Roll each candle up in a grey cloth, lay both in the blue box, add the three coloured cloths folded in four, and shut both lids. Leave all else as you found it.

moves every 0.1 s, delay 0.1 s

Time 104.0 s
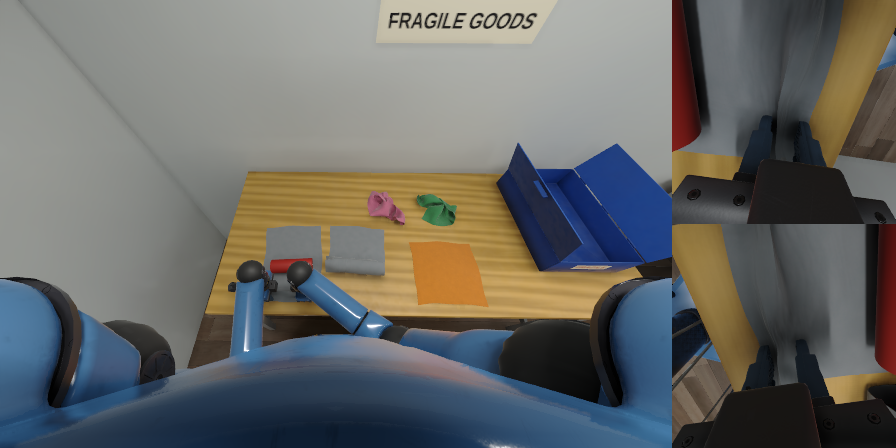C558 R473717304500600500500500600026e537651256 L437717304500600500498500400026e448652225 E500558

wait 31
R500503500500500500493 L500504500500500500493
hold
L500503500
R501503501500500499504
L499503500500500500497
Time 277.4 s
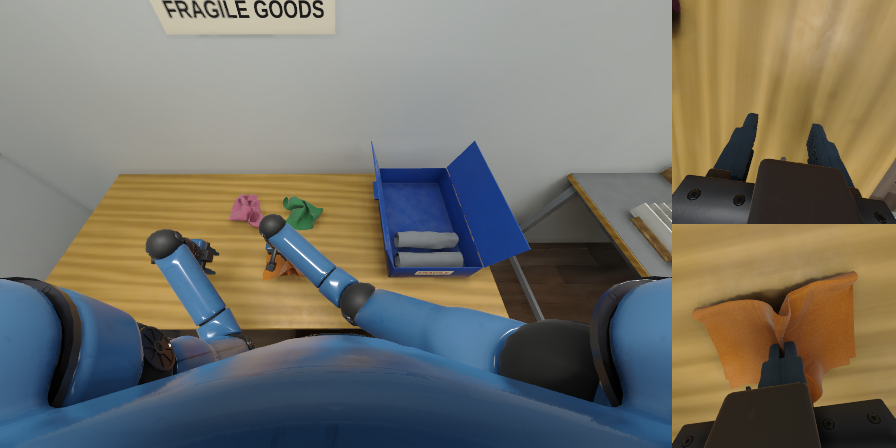C558 R455695333500600503600500501003e514637278 L394683321500598518501518402054e439653251 E500558

R500484500503500500500
R500484500503500500500
R501483500503500500500
R500483500503500499500
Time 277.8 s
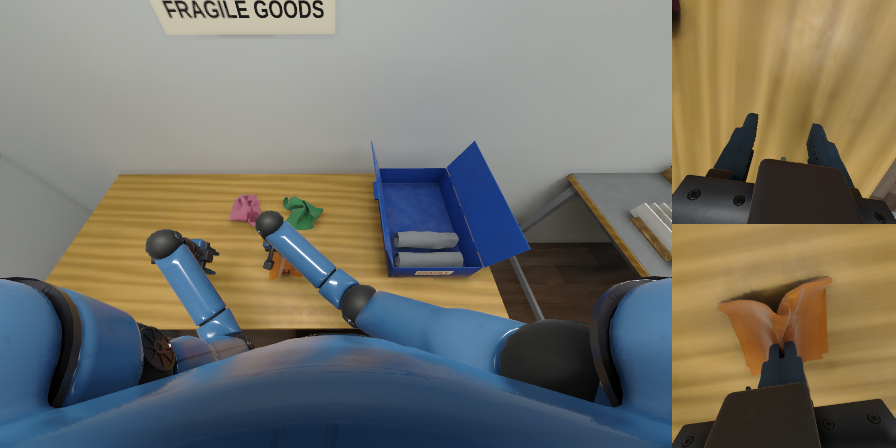C558 R454688333500600508600500501003e515638277 L394683321500598518501518402054e439653251 E500558

R500484500503500499500
R500483500504500500500
R500483499504500500500
R500484500503500500500
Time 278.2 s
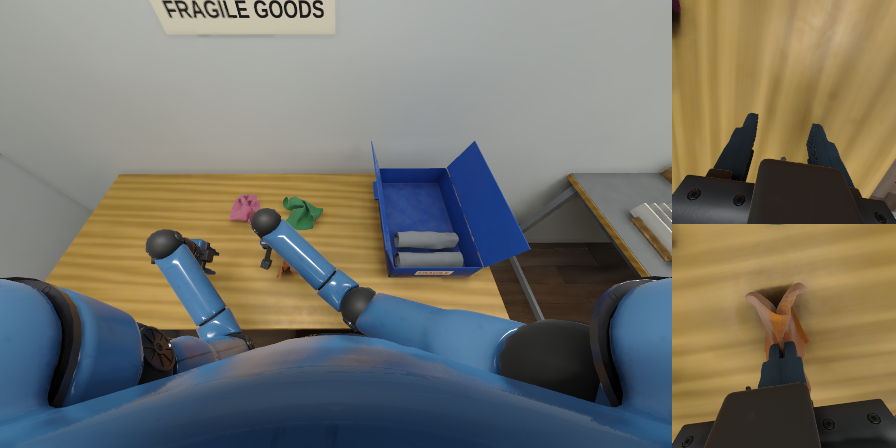C558 R455680333500599513600500501003e515638275 L394683321500598518501518402054e439653251 E500558

R500487500502500500500
R500491500502500500500
hold
R500499500
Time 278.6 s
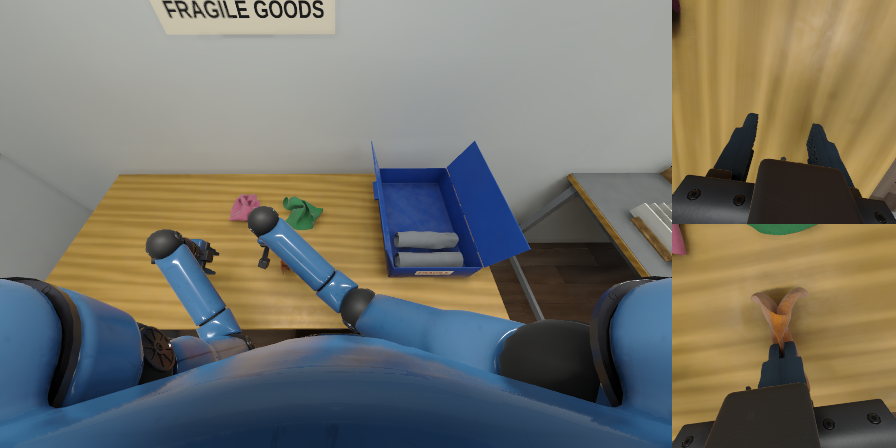C558 R454675333500599517600500501003e515638275 L394683321500598518501518402054e439653251 E500558

hold
hold
hold
hold
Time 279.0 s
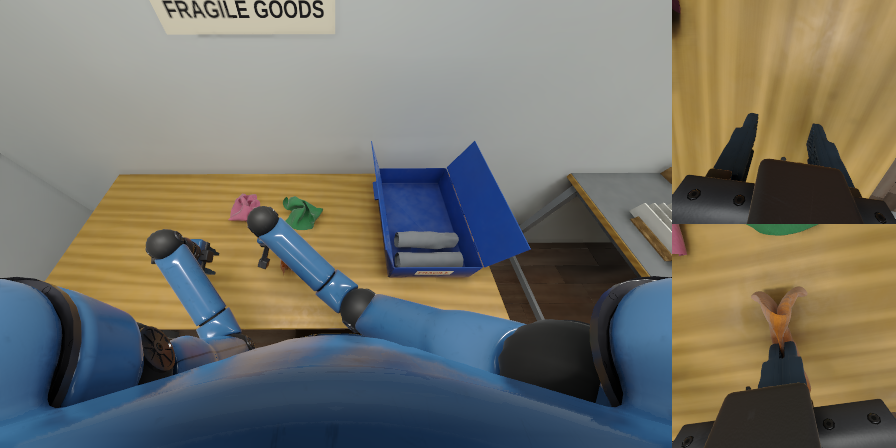C558 R454675333500599517600500501003e514638275 L394683321500598518501518402054e439653251 E500558

hold
hold
hold
hold
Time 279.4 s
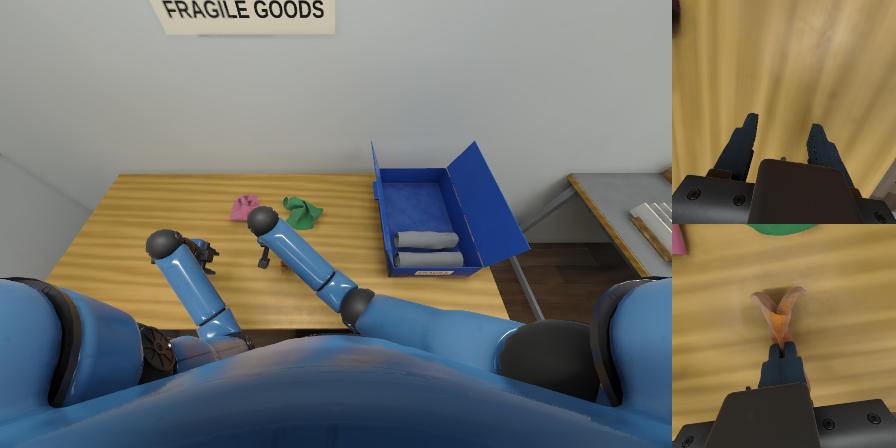C558 R454675333500599517600500501003e515638275 L394683321500598518501518402054e439653251 E500558

hold
hold
hold
hold
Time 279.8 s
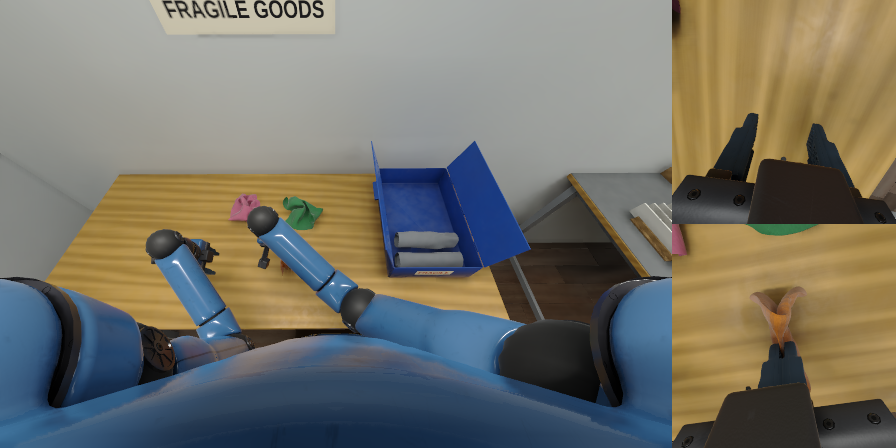C558 R454675333500599517600500501003e514638275 L394683321500598518501518402054e439653251 E500558

R503496502501496499500
R506493505503492497500
R510490509504489496500
R511487510504487496500
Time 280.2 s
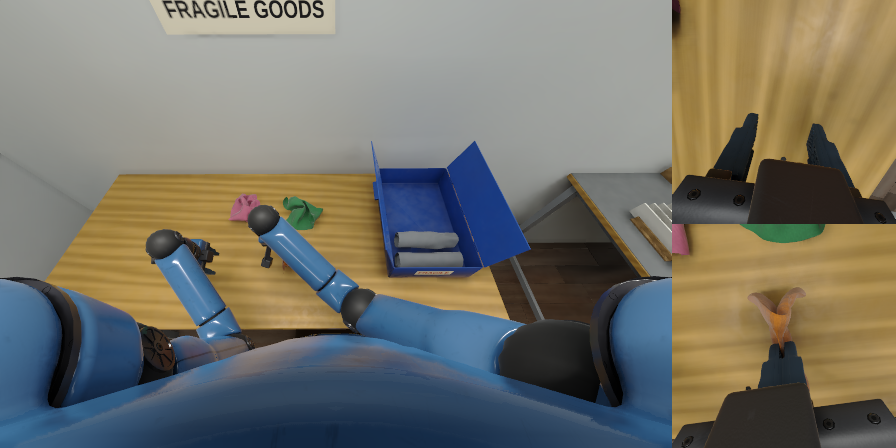C558 R456673335501598519600497509003e515638275 L394683321500598518501518402054e439653251 E500558

R512486511505485495500
R512486511505484495500
R512486511505485495500
R512486511505485495500
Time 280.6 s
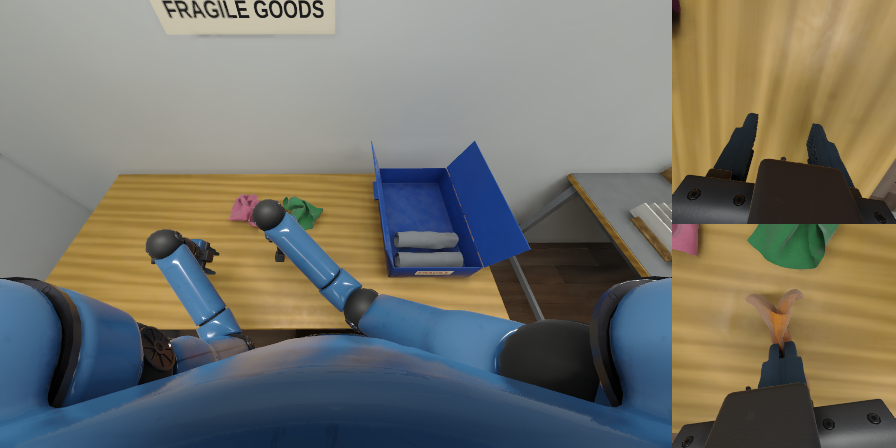C558 R461667340502596527595489530003e516639275 L394683321500598518501518402054e439653251 E500558

R512486511505485495500
R511485511505485495500
R511485511505485495500
R512486511505485495500
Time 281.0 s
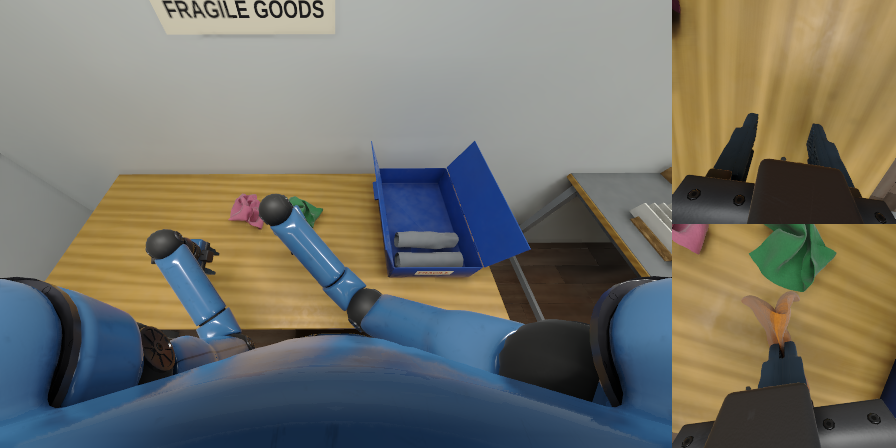C558 R466661345502594534584480550003e518640275 L394683321500598518501518402054e439653251 E500558

R513485511505485495500
R514482510505485494500
R518479510506487493500
R521476510507488493500
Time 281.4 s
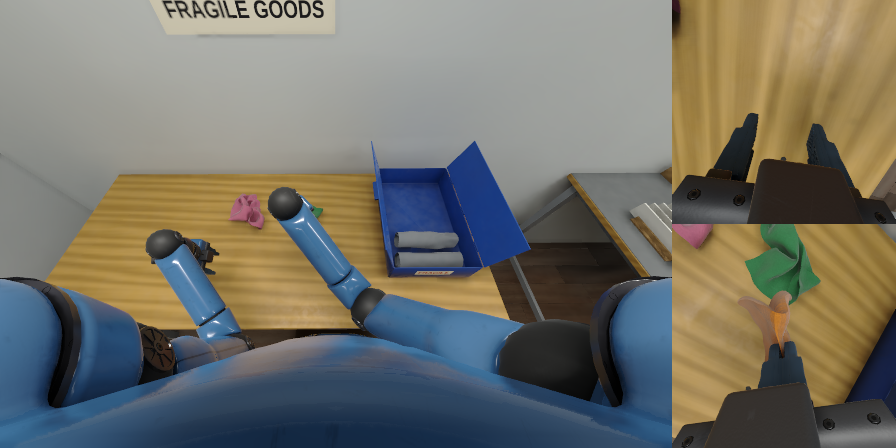C558 R472654349501591542569469565003e521641276 L394683321500598518501518402054e439653251 E500558

R522474510508488492500
R523472510508488491500
R524472510508488491500
R524472510508488491500
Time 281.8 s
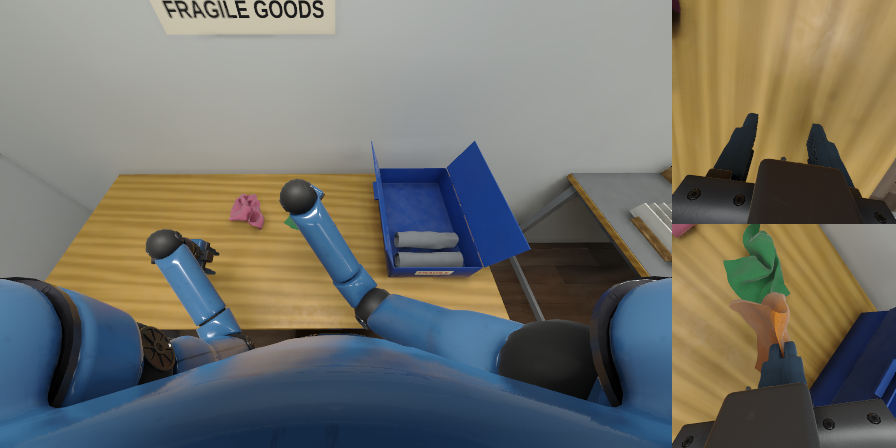C558 R482642354503585553552454572003e523642276 L394683321500598518501518402054e439653251 E500558

R524472510508488491500
R523472510508488491500
R523472510509489491500
R523472510509489491500
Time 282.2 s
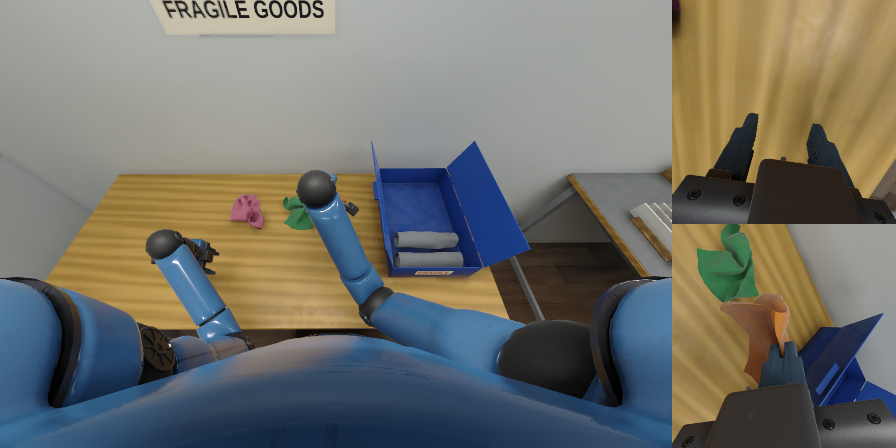C558 R493630358502578563531440573003e526642278 L394683321500598518501518402054e439653251 E500558

R524473510508489492500
R524475510507489492500
R528479511506492493500
R531483511504494495500
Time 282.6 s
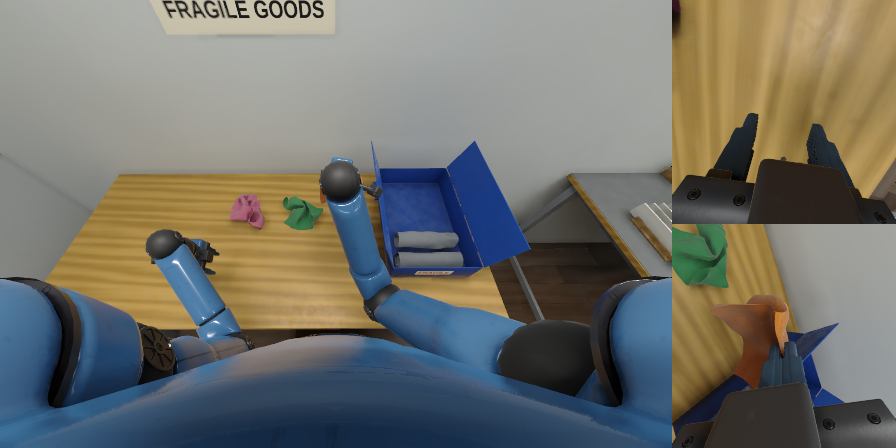C558 R503619363500570572511429569003e529642280 L394683321500598518501518402054e439653251 E500558

R534488512503496497500
R536491512502498498500
R537493512502499498500
R537492512502499498500
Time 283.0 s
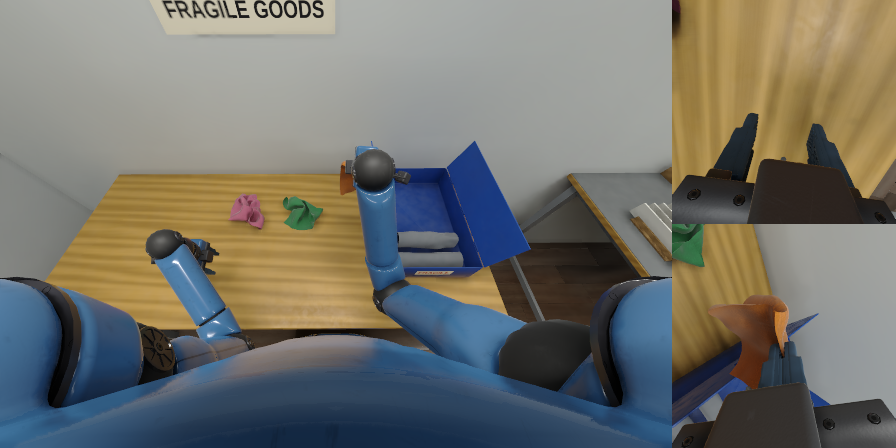C558 R518614368499567574505426567003e535642284 L394683321500598518501518402054e439653251 E500558

R537492512502498498500
R537493513502498498500
R536495514501499498500
R535498515501499498500
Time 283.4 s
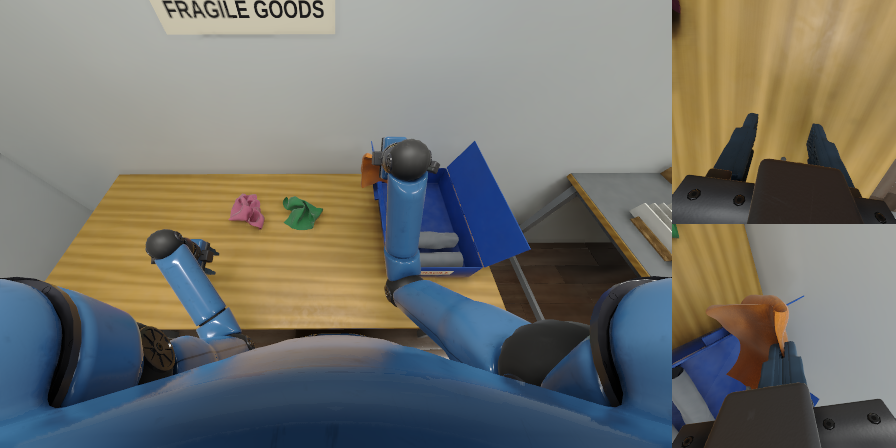C558 R535611374499565576501424565003e543641288 L394683321500598518501518402054e439653251 E500558

R534503517
R532508518500500499500
R532511519499500500500
R531512520499500500500
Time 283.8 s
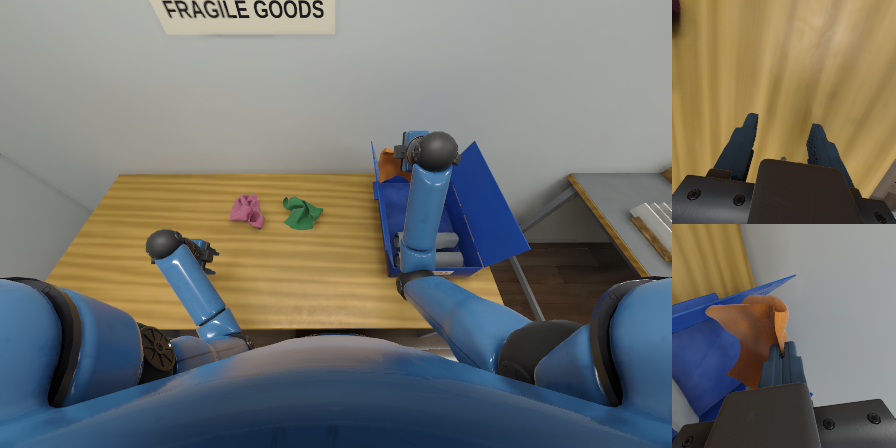C558 R549613382500565576499424565003e551640291 L394683321500598518501518402054e439653251 E500558

R531512521
R530512521499500500500
R527514521
R523517521499500499500
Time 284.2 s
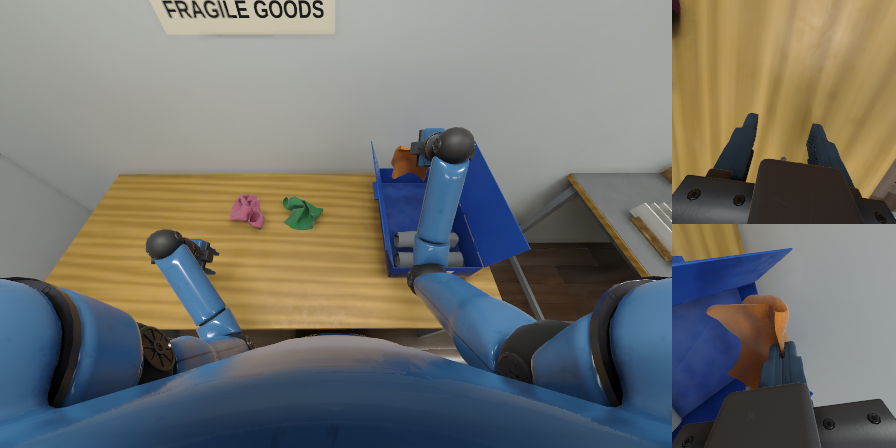C558 R563618391499566575500425566003e558639293 L394683321500598518501518402054e439653251 E500558

R515521522498500499500
R508525523498500500500
R503529523498500500500
R501531523498500500500
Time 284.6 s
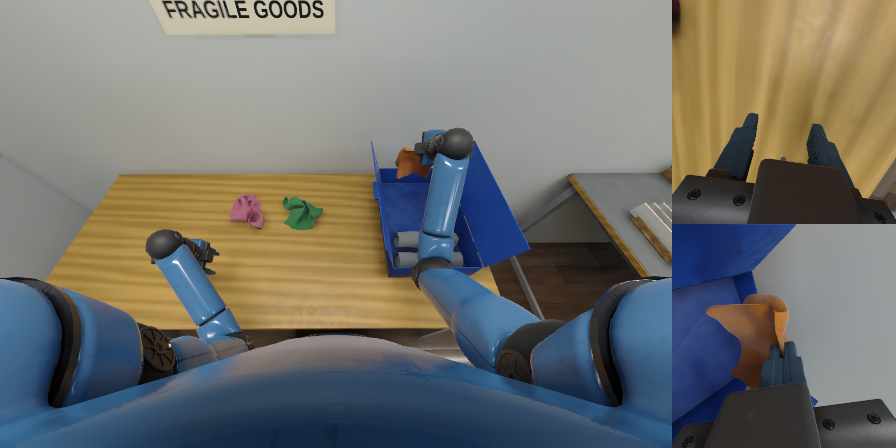C558 R569629401499569573500427569003e561637295 L394683321500598518501518402054e439653251 E500558

R500531524498500499500
R500531524498500499500
R499531524498500500500
R499530523498500500500
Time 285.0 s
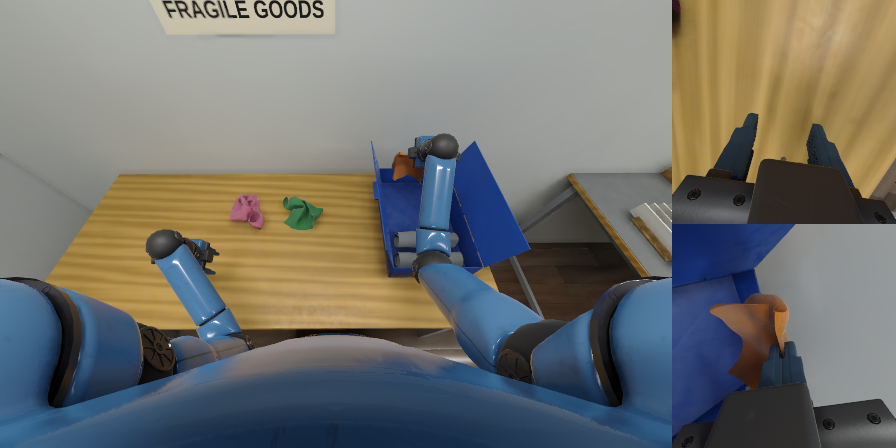C558 R569643412500571570499430571003e561635298 L394683321500598518501518402054e439653251 E500558

R499530523498500500500
R499531524498500500500
R499532523498500500500
R499532521
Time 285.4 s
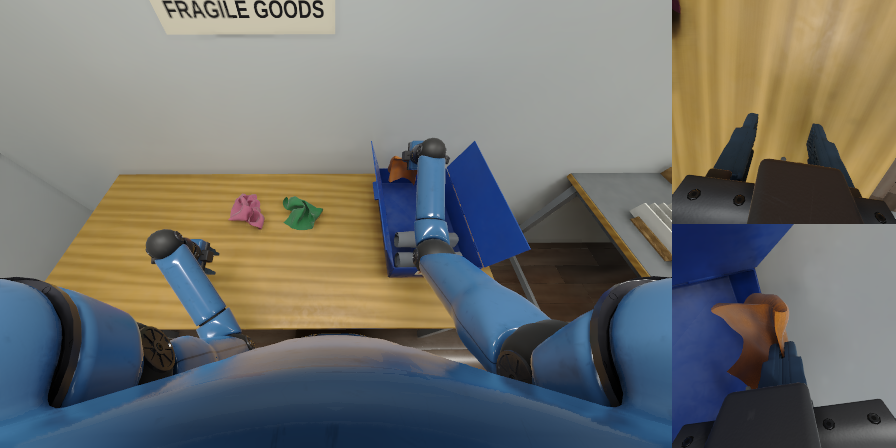C558 R570656423499574568500432574003e561630304 L394683321500598518501518402054e439653251 E500558

R499533520
R499532519
R499526514
R499517508
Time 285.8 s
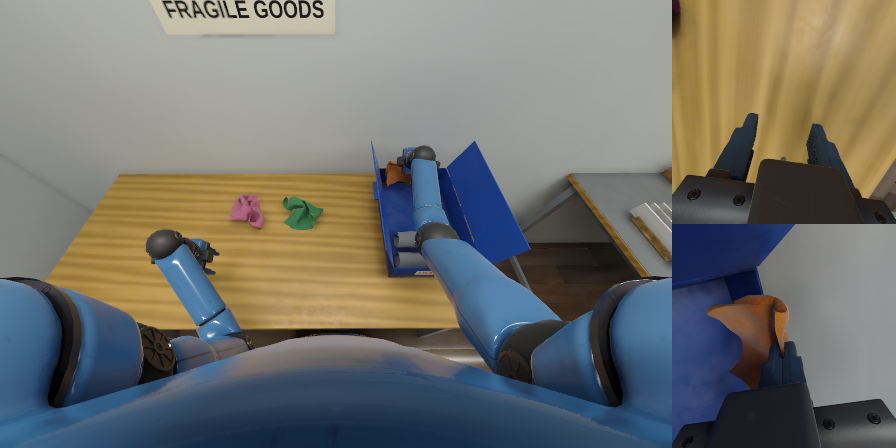C558 R570671431499574567500433574003e561622311 L394683321500598518501518402054e439653251 E500558

R499508504
R499502501
hold
hold
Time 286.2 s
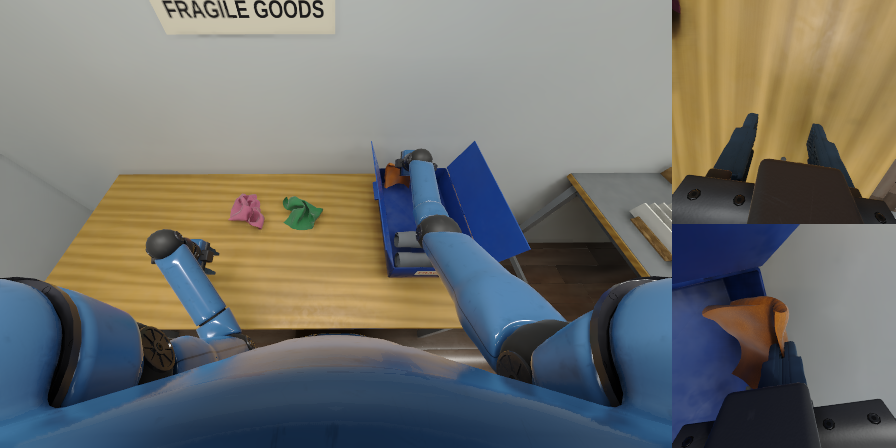C558 R569674433499574567500433574003e561619315 L394683321500598518501518402054e439653251 E500558

hold
hold
hold
R500499500
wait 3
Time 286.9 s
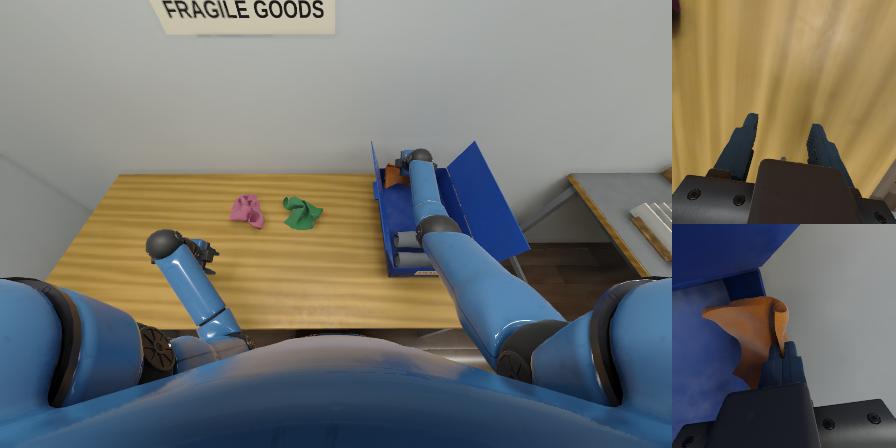C558 R569674433499574567500433574003e561619315 L394683321500598518501518402054e439653251 E500558

hold
R501503500499499499500
R501507499
R502511498
R502514496
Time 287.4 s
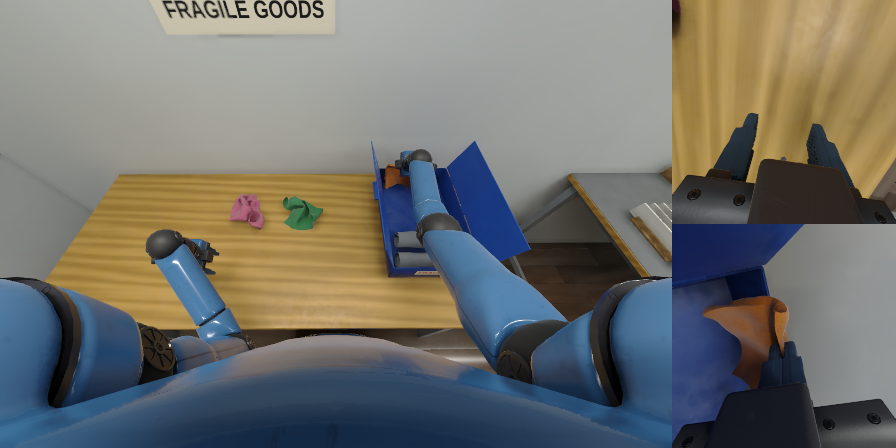C558 R570676433499574567499433574003e561618315 L394683321500598518501518402054e439653251 E500558

R501513494
R500513492
R500512490
R501510489
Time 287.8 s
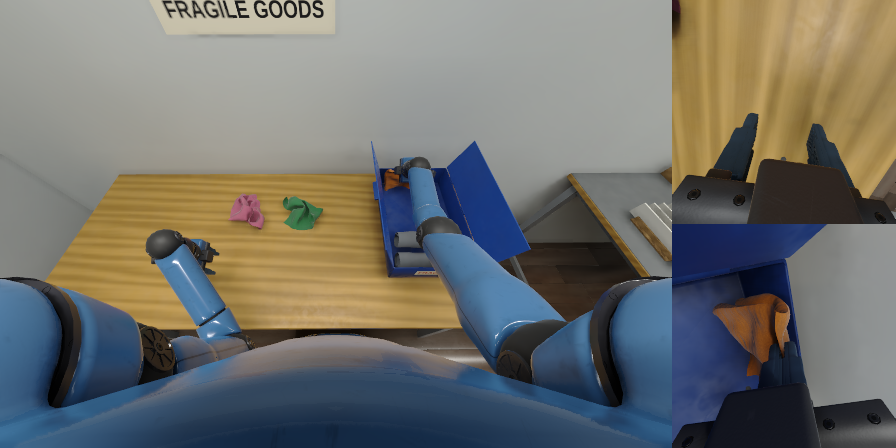C558 R570682430500575567499433575003e562619314 L394683321500598518501518402054e439653251 E500558

R501510488
R500510488
R499510488
R500510488
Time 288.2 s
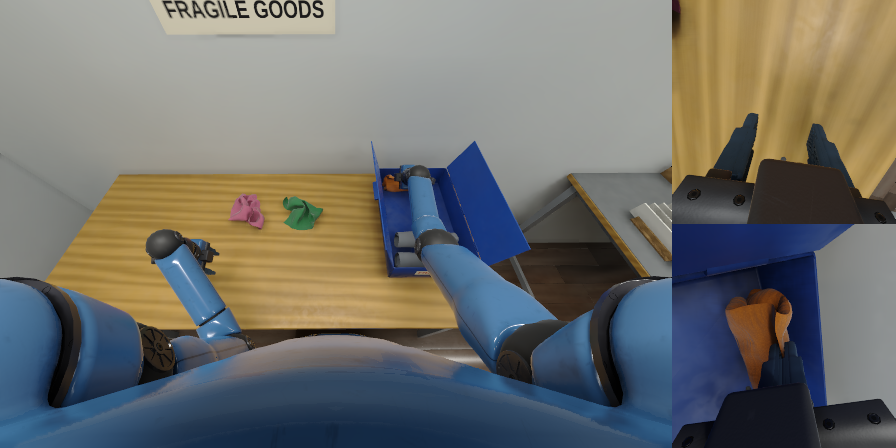C558 R570687425500575567499433575003e561625309 L394683321500598518501518402054e439653251 E500558

R500510488499500500500
R500510487
R500510487499500500500
R500510487498500500500
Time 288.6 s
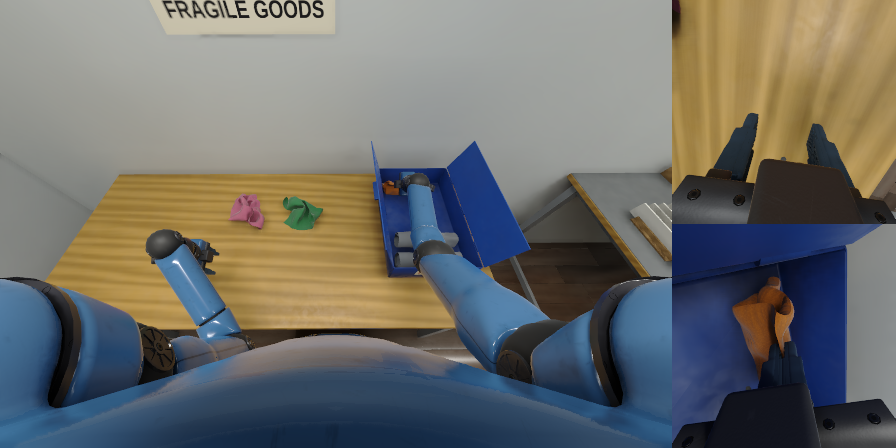C558 R570691419500575566499434575003e561630303 L394683321500598518501518402054e439653251 E500558

R500509488
R500509487
R500509487499500500500
R500509487498500500500
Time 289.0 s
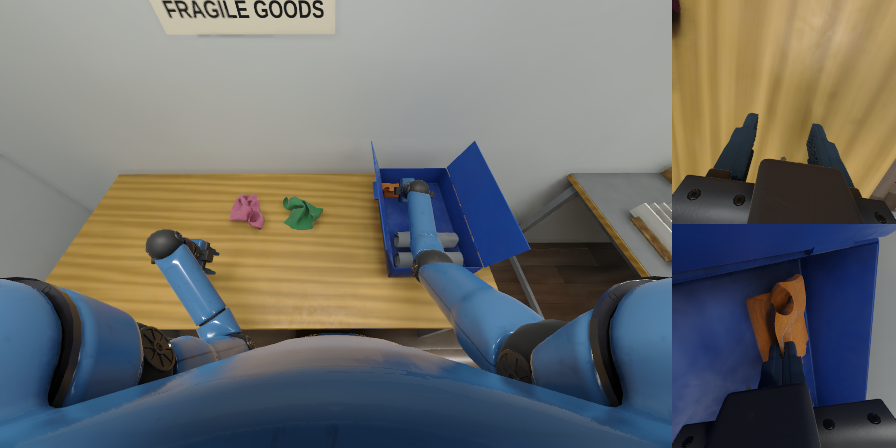C558 R570696414500576565499435576003e561634299 L394683321500598518501518402054e439653251 E500558

R500509487
R500509486498500499500
R500508486
R500508487498499500500
